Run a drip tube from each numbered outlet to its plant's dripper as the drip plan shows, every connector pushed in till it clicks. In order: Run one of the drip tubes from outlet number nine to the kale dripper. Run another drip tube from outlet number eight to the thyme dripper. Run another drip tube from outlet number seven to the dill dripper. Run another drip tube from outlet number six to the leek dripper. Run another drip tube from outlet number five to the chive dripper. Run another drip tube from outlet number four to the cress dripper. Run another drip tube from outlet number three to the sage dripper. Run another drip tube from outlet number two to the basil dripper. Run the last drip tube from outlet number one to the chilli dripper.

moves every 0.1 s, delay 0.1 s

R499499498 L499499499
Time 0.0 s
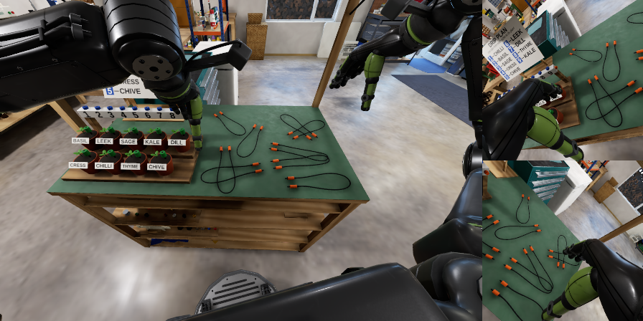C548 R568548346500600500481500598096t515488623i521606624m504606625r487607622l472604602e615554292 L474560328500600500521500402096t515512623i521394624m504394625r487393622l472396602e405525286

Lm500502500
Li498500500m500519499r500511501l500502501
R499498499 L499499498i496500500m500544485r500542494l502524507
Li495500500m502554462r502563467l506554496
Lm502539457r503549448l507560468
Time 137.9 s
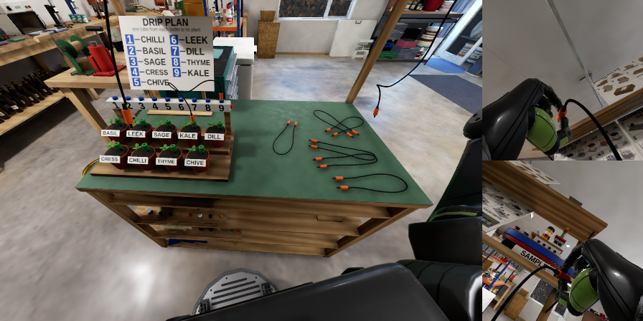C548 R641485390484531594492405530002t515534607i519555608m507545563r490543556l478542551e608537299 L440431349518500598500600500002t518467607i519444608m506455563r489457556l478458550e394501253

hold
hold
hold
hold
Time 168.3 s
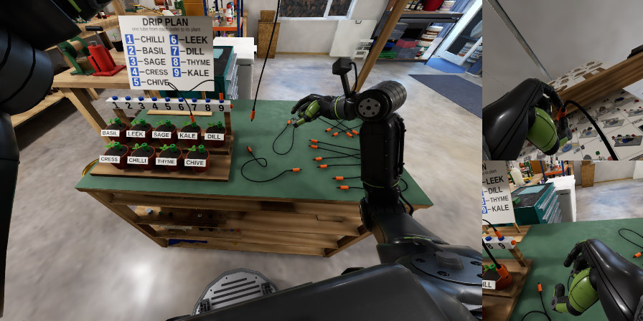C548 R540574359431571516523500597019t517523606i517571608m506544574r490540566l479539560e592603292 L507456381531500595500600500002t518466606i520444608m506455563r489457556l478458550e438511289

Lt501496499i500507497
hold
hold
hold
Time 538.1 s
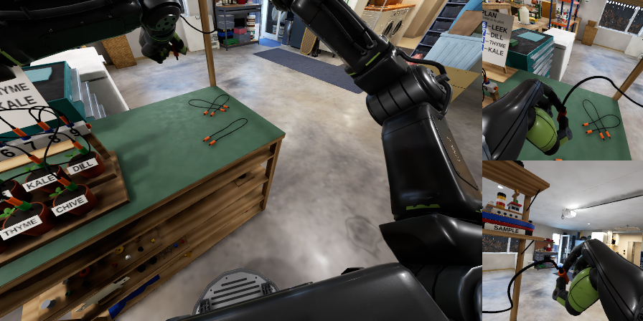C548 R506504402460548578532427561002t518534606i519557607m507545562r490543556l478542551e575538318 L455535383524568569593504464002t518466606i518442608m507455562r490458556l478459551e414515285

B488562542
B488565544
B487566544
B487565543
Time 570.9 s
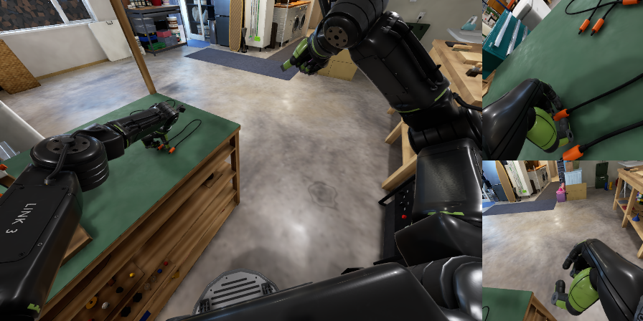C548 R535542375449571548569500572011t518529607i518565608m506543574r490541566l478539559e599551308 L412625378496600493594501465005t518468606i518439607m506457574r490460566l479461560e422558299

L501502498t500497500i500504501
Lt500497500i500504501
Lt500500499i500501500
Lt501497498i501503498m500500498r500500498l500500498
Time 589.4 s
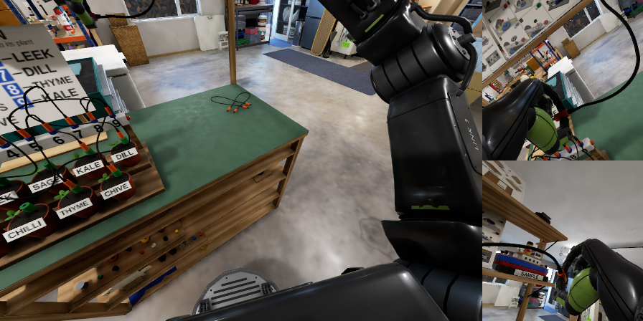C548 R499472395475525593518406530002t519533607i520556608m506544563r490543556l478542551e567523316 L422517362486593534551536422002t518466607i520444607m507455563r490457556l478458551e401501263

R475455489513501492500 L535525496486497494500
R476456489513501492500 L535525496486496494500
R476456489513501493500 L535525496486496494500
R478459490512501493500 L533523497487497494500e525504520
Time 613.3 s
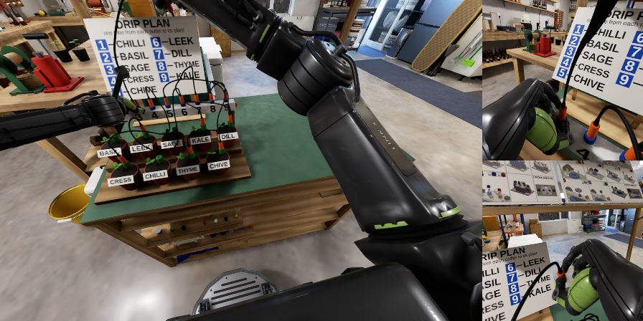C548 R457512389455564562549460577002t519533607i520556608m506545563r490543556l478542551e530528316 L405578382516568571588523458011t517472606i517435608m507457574r490459565l478461559e385538271

L487484469500500500500
L487473467e483490468
L489467467e486488468
L497464470498499497500e490487472
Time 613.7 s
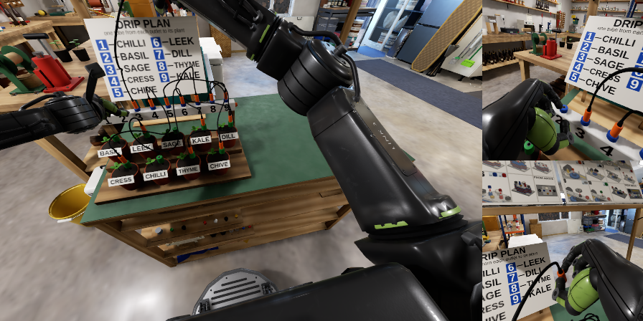C548 R457512389455564562549459577002t519533607i520556608m506545563r490543556l478542551e530528316 L399570369516568572588523458011t517472606i517435608m507456574r490460566l478461559e378536260

L506463472496499494500e495487479
L514462475495498493500e499484485
L519463476495498491500
L521462476494497490500
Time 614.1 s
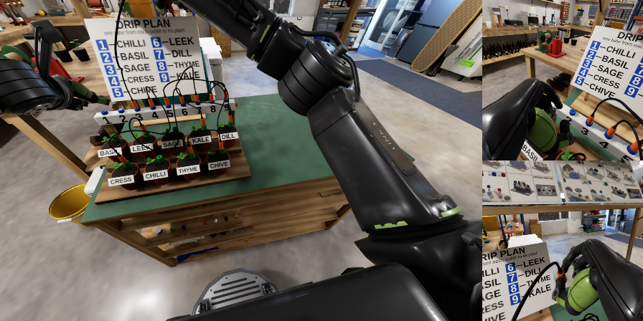C548 R457512389455564562549459577002t519533607i520556608m506545563r490543556l478542551e530528316 L403552356522570568591511460011t517472606i517435608m507456574r490460566l478461559e375528249

L520464477494497491500
L515476485496499494500
Rt500507496i501491494
L502498500
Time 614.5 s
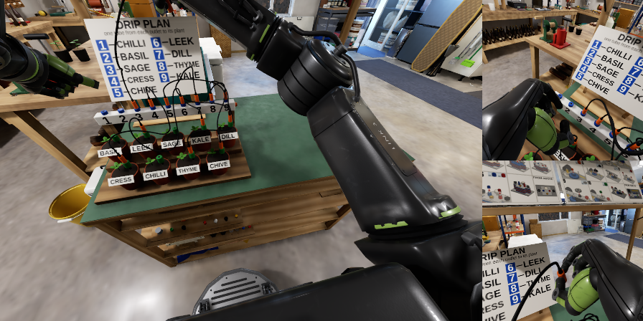C548 R457512389455564562549459577002t519533607i520556608m506545563r490543556l478542551e530528317 L409543350527571565592500462011t517472606i517435608m507456574r490460566l478461559e376524248

hold
hold
hold
R500517490497500502500e508504503
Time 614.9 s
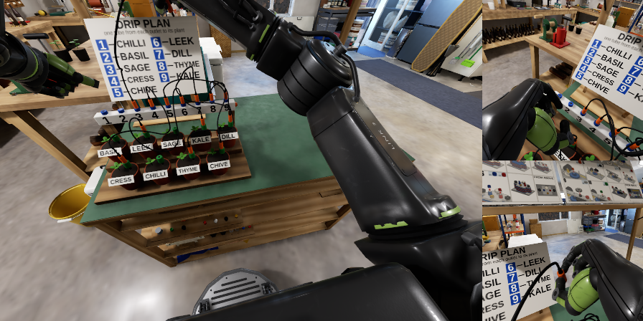C548 R457512389455564562549459577002t519533607i520556608m506545563r490543556l478542551e530528316 L409543350527572564592500462011t517472606i517435608m507456574r490460566l478461559e376524248

R498537481493499505500e513512508
R498545479492499505500e512521510
R498545479492499505500e509524509
R497544478492499505500
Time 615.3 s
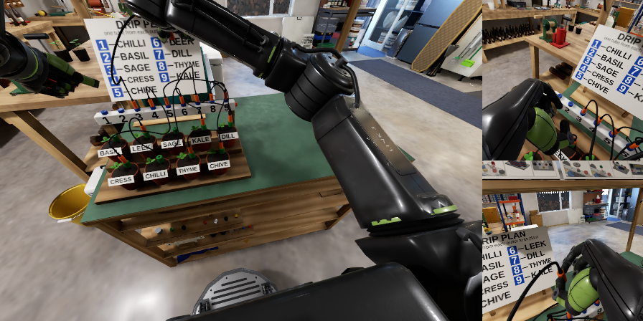C548 R455528382451566556551470581002t519533607i520556608m506545563r490543556l478542551e535533319 L409543350527572565592500462011t517472606i517435608m507456574r490460566l478461559e376524248

R496544478491499505500
R497543478491499505500
R497544478492499505500
R497544479492499505500e503527503
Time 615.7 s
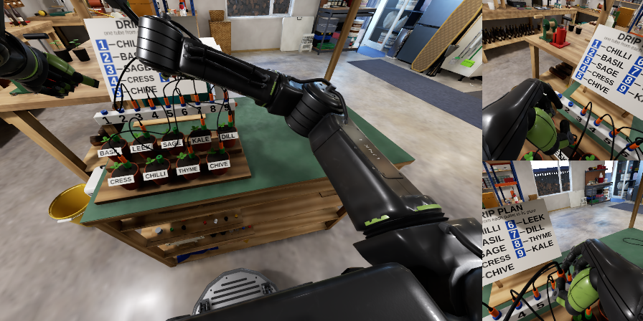C548 R453548372444568547551484584002t519533607i520556608m506545563r490543556l478542551e538545322 L409543350527572564592500462011t517472606i517435608m507456574r490460566l478461559e376524248

R497544481492500505500e502527501
R496545485494500504500e502526500
R494547491495499503500
R493537497
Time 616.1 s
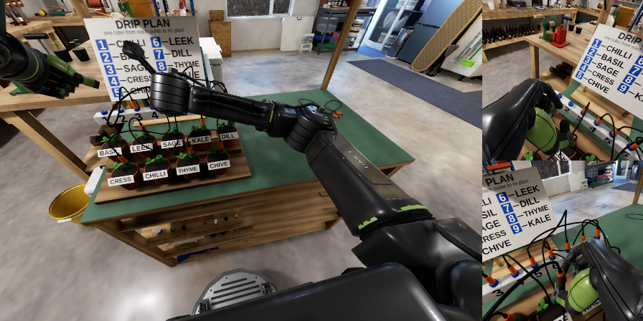C548 R450571365439569539552497586002t519533607i520556608m506545563r490543556l478542551e539560323 L409542350527572564592500462011t517472606i517435608m507456574r490460566l478461559e376524248

R493530501
R496517502
hold
hold
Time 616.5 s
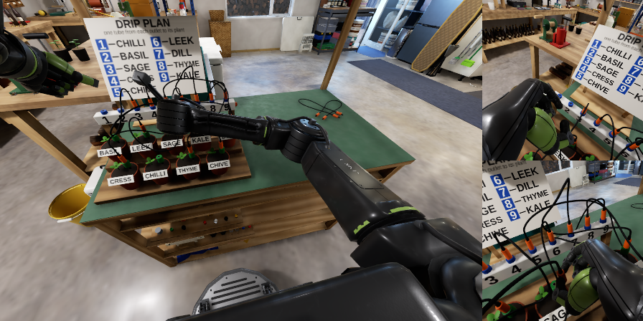C548 R447579365439569539551497586002t519533607i520556608m506545563r490543556l478542551e538565322 L409542350527572564592500462011t517472606i517435608m507456574r490460566l478461559e377524248

hold
hold
hold
hold
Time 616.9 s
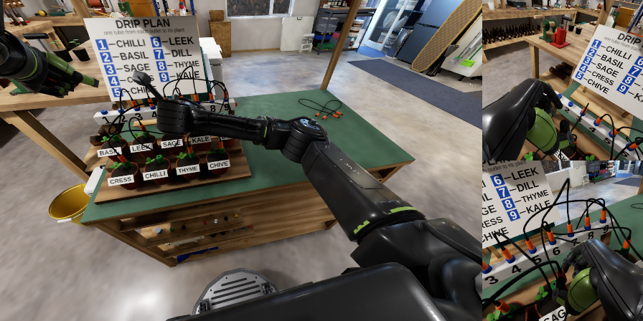C548 R447579365439569539551498586002t519533607i520556608m506545563r490543556l478542551e538565322 L409542350527572564592500462011t517472606i517435608m507456574r490460566l478461559e376524248

hold
R501499499
hold
hold
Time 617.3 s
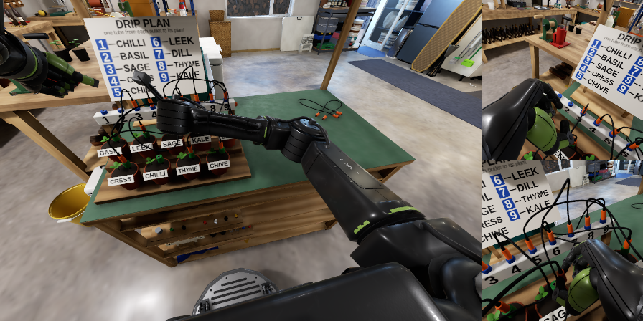C548 R447579365439569539551497586002t519533607i520556608m506545563r490543556l478542551e538565322 L409542350527572564592500462011t517472606i517435608m507456574r490460566l478461559e376524248

R490508506
R481516513
R486513509e486502496
R496506502t500509495i501491495e496498499
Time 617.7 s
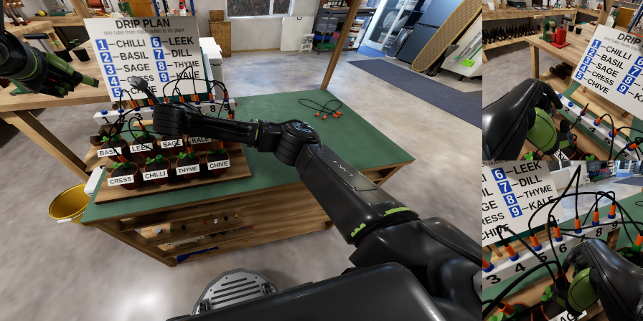C548 R442584369439569538551498586002t519533607i520556608m506545563r490543556l478542551e534567321 L409542350527572564592500462011t517472606i517435608m507456574r490460566l478461559e376524248

R502503499e499500500
R503504499
R502505499
R501505499
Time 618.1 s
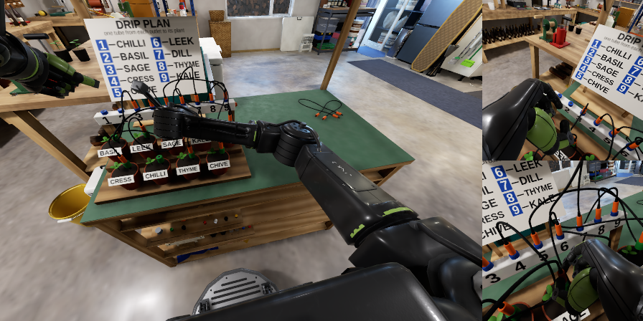C548 R442585369438568539551497586002t519533607i519556608m506545563r490543556l478542551e533567321 L409543350527572565592500462011t517472606i517435608m507456574r490460566l478461559e376524248

hold
hold
R501503499
hold
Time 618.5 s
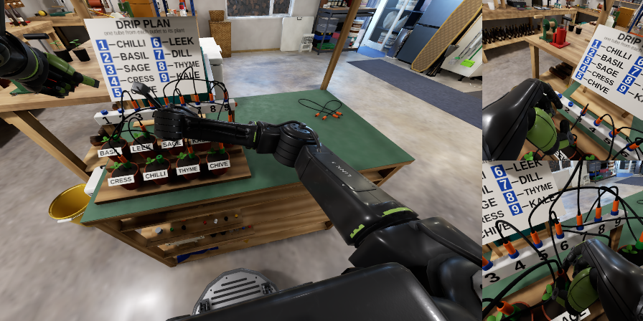C548 R442586369438568539551497586002t519533607i519556608m506545563r490543556l478542551e533567321 L409543350527572564592500462011t517472606i517435608m507456574r490460566l478461559e376524248

hold
hold
Rt499511495i501489494
Rt500517490i503483489m500500501r500500501l501499501
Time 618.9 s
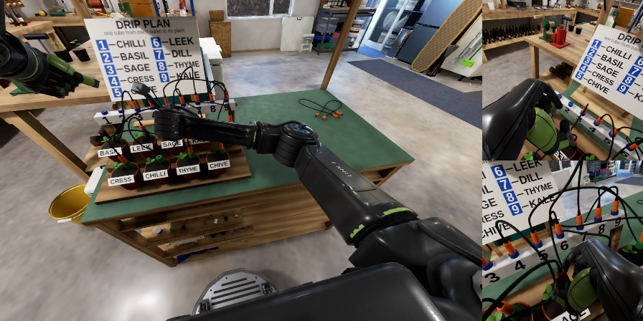C548 R442586369438568539551497586002t519533607i519556608m506545563r490543556l478542551e533567321 L409543350527572564592500462011t517472606i517435608m507456574r490460566l478461559e376524248

R501505499504500497500t501522486i505479485
R500506498508500494500m500501500
R500508497510500493500r500501499l500500499
R500510498510500493500i505479485
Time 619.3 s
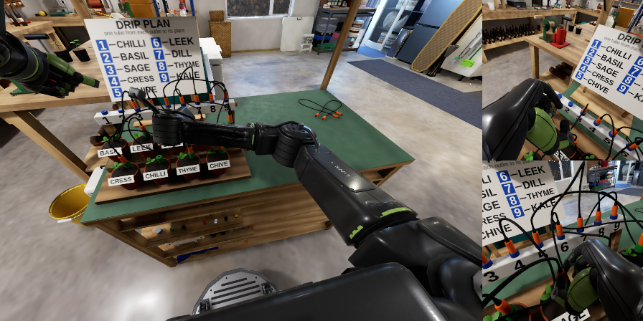C548 R442586369442568545551488585002t520534607i519556608m506545563r490543557l479541552e532567321 L409543350527572565592500462011t517472606i517435608m507456574r490460566l478461559e376524248

R500511498507500495500
R501512499504500496500
R501513499503500497500
R501513499503501497500
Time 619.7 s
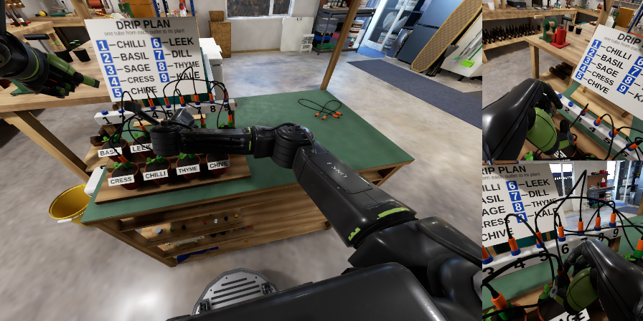C548 R442588370446567552549475583001t523535606i519556608m506545563r490543556l478541551e531567321 L409543350527572565592500462011t517472606i517435608m507456574r490460566l478461559e376524249

hold
hold
hold
R501499500500500500500
hold
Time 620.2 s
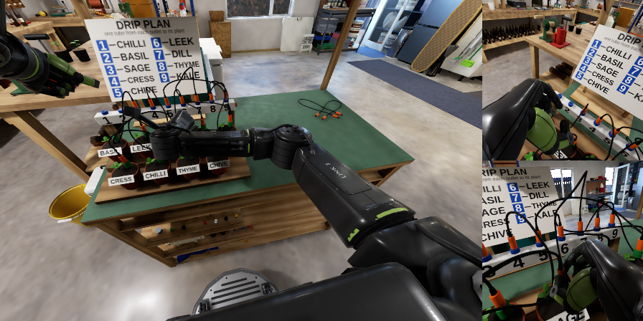C548 R442588370447566554550472582001t523535606i519556608m506545563r490543556l478541551e530568320 L409543350527572565592500462011t517472606i517435608m507456574r490460566l478461559e376524249

hold
hold
R501499499500500500500
hold
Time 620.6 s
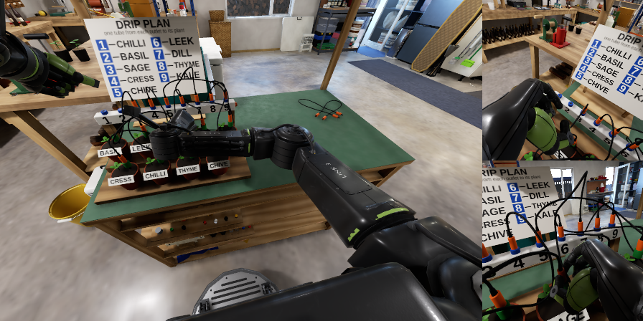C548 R442588369447566554550472582001t523535606i519556608m506545563r490543556l478541551e531568320 L409543350527572564592500462011t517472606i517435608m507456574r490460566l478461559e376524248

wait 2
Rt499522487i505478485m500500499
Rt499519489i504481487m500499501r500499501l500500501
R501499499t498509495i502493495m500499505r500498504l501499503
Rt496498499i500505499m500500507r500498507l501498507
Rt495493501i498509500m500499510r500498508l500499505
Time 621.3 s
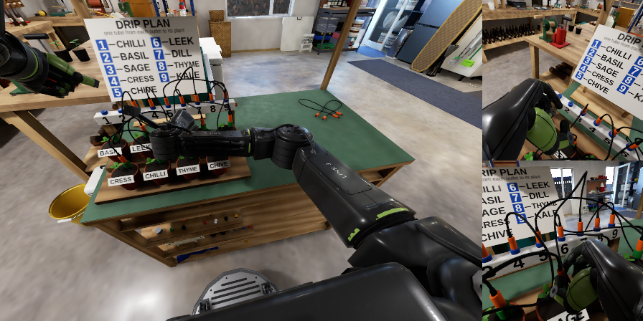C548 R442588369447566554550473582001t523534607i519557608m506544566r490542559l478540553e531568320 L409543350527572564592500462011t517472606i517435608m507456574r490460566l478461559e376524248

Rt495492501i498510500m500499507l500499502
Rt496495500l500500502
Rt499499499i500502500r500500501
Ri500499500
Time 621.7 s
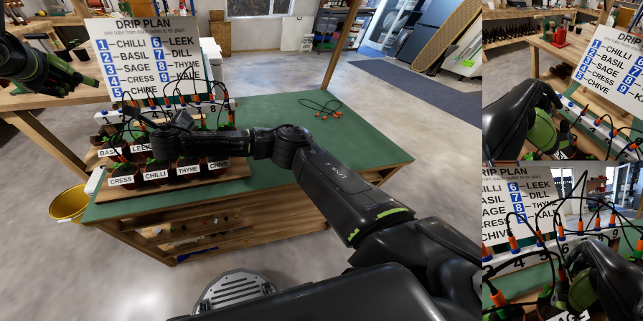C548 R442588369447566554550473582013t517527607i517567608m506543574r490540565l478539558e531568320 L409543350527572564592500462011t517472606i517435608m507456574r490460566l478461559e377524248

Rl500500501
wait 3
R506501497500500499500
R513505492
R522499486
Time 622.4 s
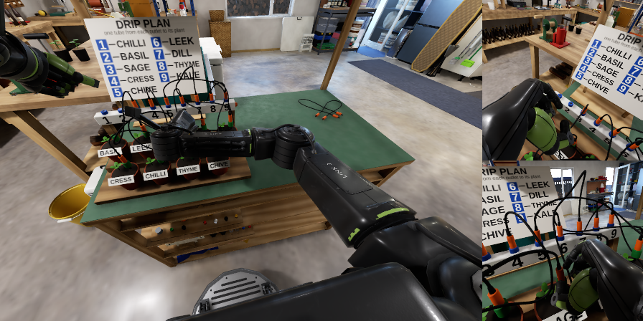C548 R445589368448567554549472582012t517528606i517566608m506543574r490540566l478539559e533569320 L409543350527572564592500462011t517472606i517435608m507456574r490460566l478461559e377524248

R530484481
R534470480e528486508
R533463480 L502498498
R528459483
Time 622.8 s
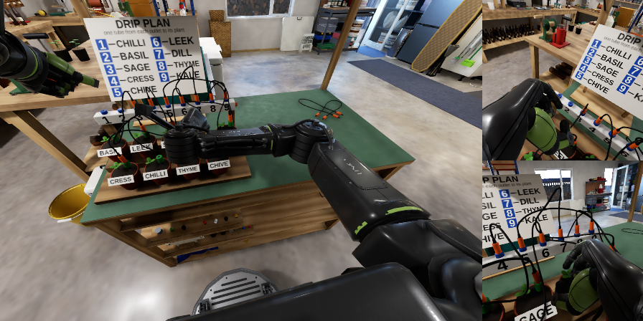C548 R458578359448566554549472582012t517528606i517566608m506543574r490540566l478539559e544564323 L409542350527572564592500462011t517472606i517435608m507456574r490460566l478461559e376524248

R524455485e514479503
R523453488499500500500e515475503
R525453491e515475502
R532461498498502500500e522483501
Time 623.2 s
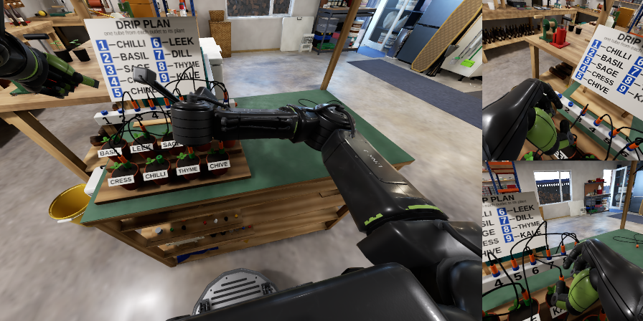C548 R467561354448566553549473583012t517528606i517566608m506543574r490540566l478539559e550557324 L409543350527572564592500462011t517472606i517435608m507456574r490460566l478461559e376523248

R540470507497504502500e529488499
R546481514495504503500e536494497
R549488517495504503500e539501495
R550489518495505503500e541502493
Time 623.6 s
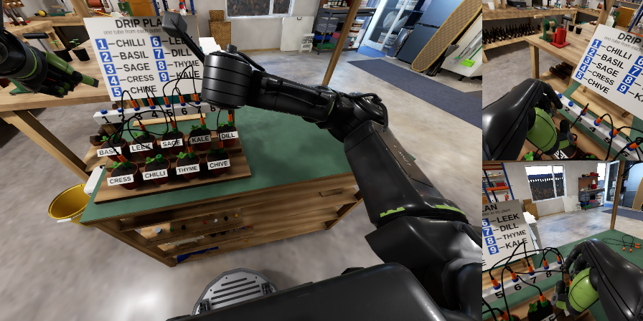C548 R487549359448568552555480581012t517528606i517566608m506543574r490540566l478539559e567552323 L409542350527572564592500462011t517472606i517435608m507456574r490460566l478461559e376524248

R549491519495505503500e539502491
R548492519495505503500e537502489
R549490518495505503500e534501488
R549491518495505503500e533501487 Le501499501
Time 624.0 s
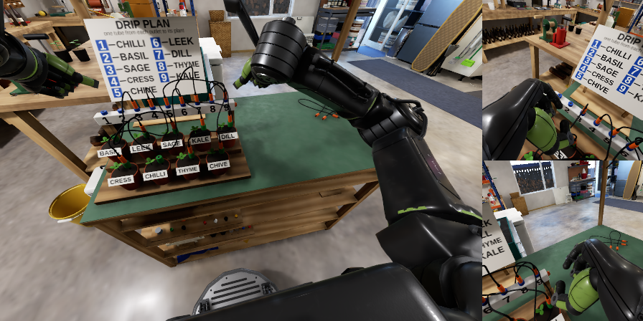C548 R505547366449569551561488578012t517528606i517566608m506543574r490540566l478539559e579553320 L409543350527572564592500462011t517472606i517435608m507456574r490460566l478461559e376524248

R549491519495505503500e529500486
R549491519495505503500e526500486
R548490518495505503500e524499486
R536493512496504502500e516499490
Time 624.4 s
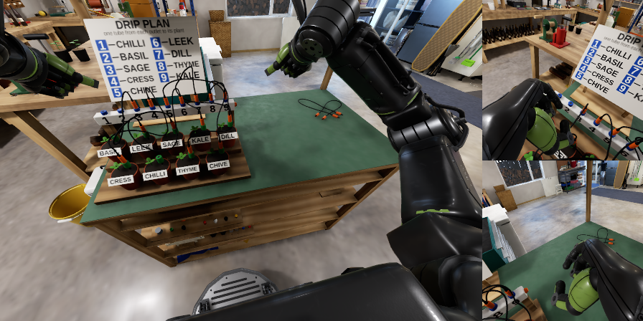C548 R527543375449571549567497574012t517528606i517566608m506543574r490540566l478539559e593553313 L409543350527572565592500462011t517472606i517435608m507456574r490460566l478461559e376524248

R516496505e508499495
R503498500
hold
hold
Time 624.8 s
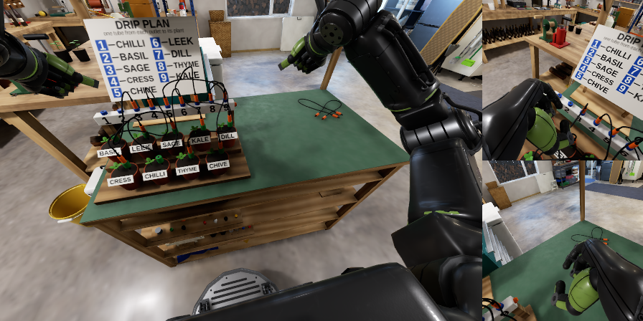C548 R534542377450572548569500573012t517528606i517566608m506543574r490540566l478539559e597552310 L409543350527572564592500462011t517472606i517435608m507456574r490460566l478461559e376524248

hold
hold
R499500499
hold
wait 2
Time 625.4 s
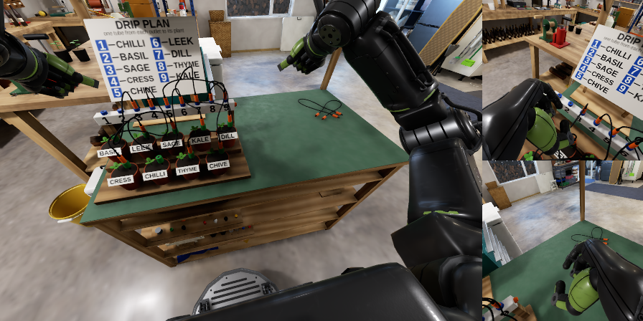C548 R533542377450572548569500572012t517528606i517566608m506543574r490540566l478539559e597552311 L409543350527572564592500462011t517472606i517435608m507456574r490460566l478461559e376524248

B501498499
B502492498
B504484496
R504500500 B507476494
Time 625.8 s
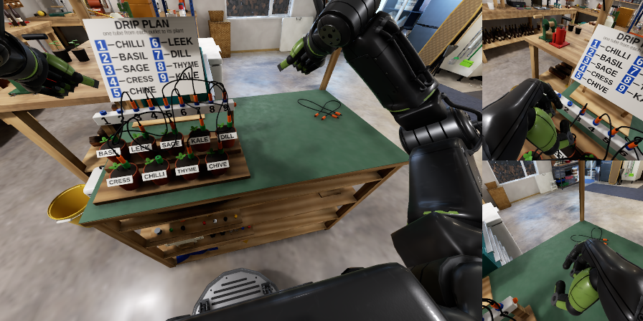C548 R533542377450572548569499572012t517528606i517566608m506543574r490540566l478539559e598552311 L409543350527571565592500462011t517472606i517435608m507456574r490460566l478461559e377524248

B509469491
B511462489
B513456488
B514450487
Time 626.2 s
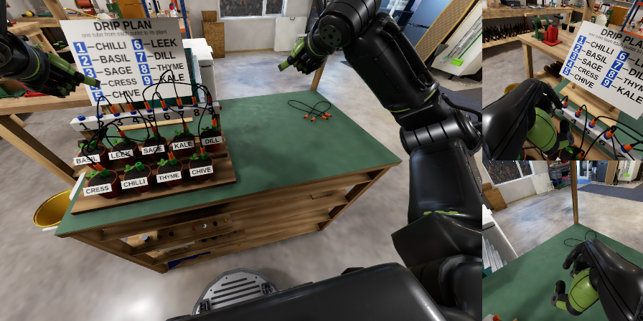C548 R534543377450572548569500572012t517528606i517566608m506543574r490540566l478539559e598553311 L409543350527572564592500462011t517472606i517435608m507456574r490460566l478461559e377523249

B515445486
B517441484
B518438483
B518437483
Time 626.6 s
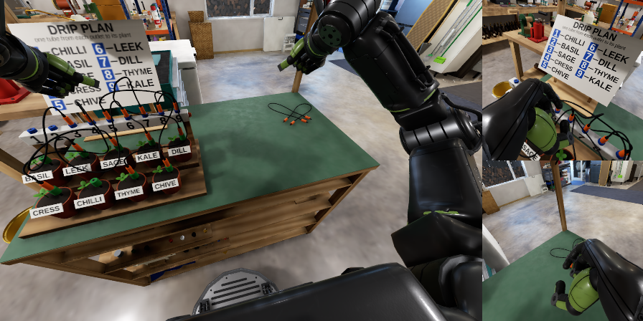C548 R533542377450572548569499572012t517528606i517566608m506543574r490540566l478539559e598552311 L409543350527571565592500462011t517472606i517435608m507456574r490460566l478461559e377524248

B518435482
B518435482
B518436483
B517437483
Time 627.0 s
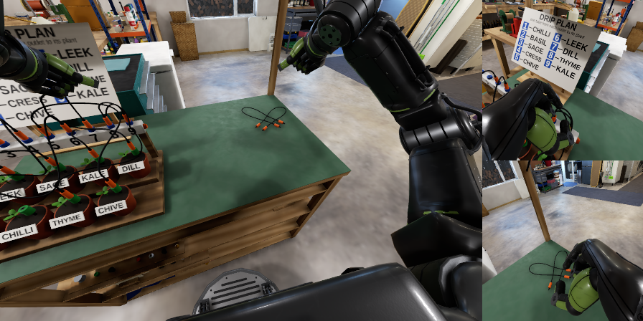C548 R533542377450572548569500572012t517528606i517566608m506543574r490540566l478539559e597552310 L409543350527572564592500462011t517472606i517435608m507456574r490460566l478461559e376524247

B516441484
B516445485
B515449486
B513454488
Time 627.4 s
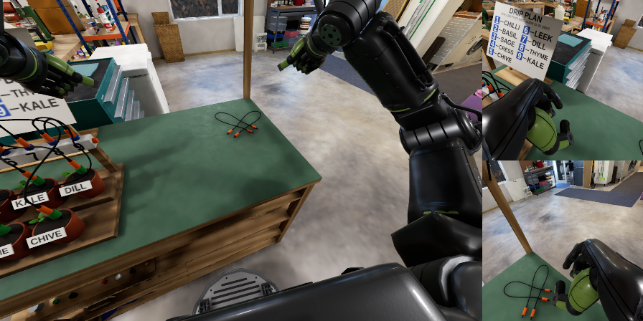C548 R533543377449572548569500572012t517528606i517566608m506543574r490540566l478539559e596552310 L408542350527572564592500462011t517472606i517435608m507456574r490460566l478461559e375524247

B511460489
B509467491
B507474493
B505482495
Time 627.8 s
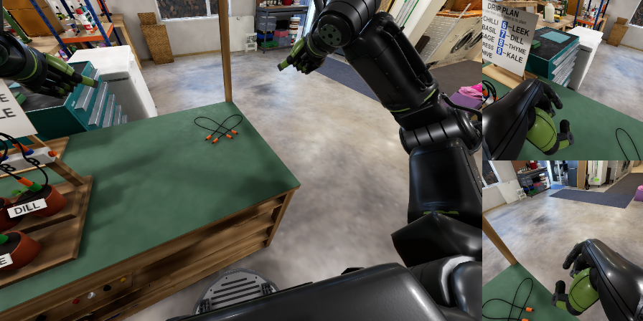C548 R533543377449572548569500572012t517528606i517566608m506543574r490540566l478539559e597552310 L408542350526572564592500462011t517472606i517435608m507456574r490460566l478461559e376524248

B503490497
hold
hold
hold
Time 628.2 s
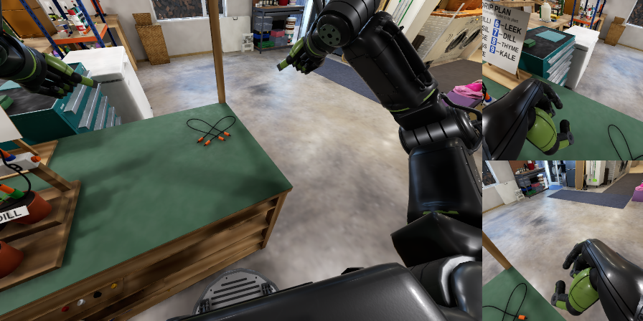C548 R533542377450572548569500573012t517528606i517566608m506543574r490540566l478539559e596552310 L408543350527572564592500462011t517472606i517435608m507456574r490460566l478461559e375524247

hold
hold
R486516505497499497500t500499500i500501500
R469532509495497493500
